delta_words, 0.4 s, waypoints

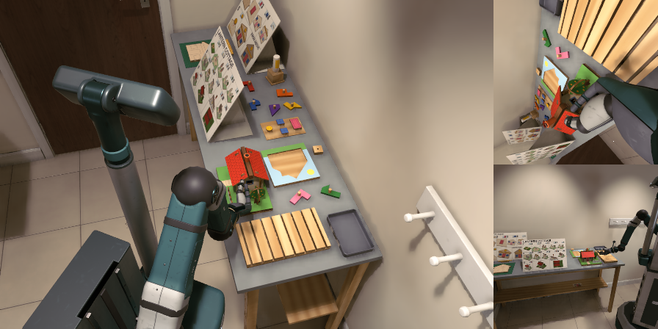R 7 1153 891, 5 -12 99, 41 91 9, 5, tips 15 32 124, 16 61 126, 6 44 74. Base. Camera 2072, 1 76 65, 100 -1 0

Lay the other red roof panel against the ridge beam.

R left 14 up 33 near 44 tipaway 0 open 34t500477500i499523500m500500500
